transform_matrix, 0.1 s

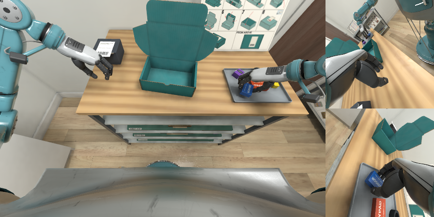R 478 -366 39, 18 -10 -98, 48 88 0, 34, tips 15 21 124, 22 70 126, 4 70 125. L 479 232 113, 8 0 -100, 1 100 0, 29, tips 15 -25 125, 21 -69 125, 4 -69 125. Base. Head 0 62. Camera 170 0 433, 47 0 -88, 0 -100 0
right matrix: -0.858 0.481 0.182 0.478 0.470 0.877 -0.103 -0.366 -0.209 -0.003 -0.978 0.039; gripper: 0.034; thumb: 0.015 0.021 0.124; index: 0.022 0.070 0.126; middle: 0.004 0.070 0.125
left matrix: -0.997 0.012 0.080 0.479 0.012 1.000 0.003 0.232 -0.080 0.004 -0.997 0.113; gripper: 0.029; thumb: 0.015 -0.025 0.125; index: 0.021 -0.069 0.125; middle: 0.004 -0.069 0.125
base: 0.000 0.000 0.000
head: -0.001 1.082

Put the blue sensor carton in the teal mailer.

right matrix: -0.862 0.473 0.182 0.479 0.462 0.881 -0.102 -0.357 -0.209 -0.003 -0.978 0.092; gripper: 0.019; thumb: 0.018 0.048 0.117; index: 0.021 0.053 0.121; middle: 0.004 0.061 0.123
left thumb: 0.016 -0.025 0.125; index: 0.021 -0.069 0.126; middle: 0.004 -0.069 0.126
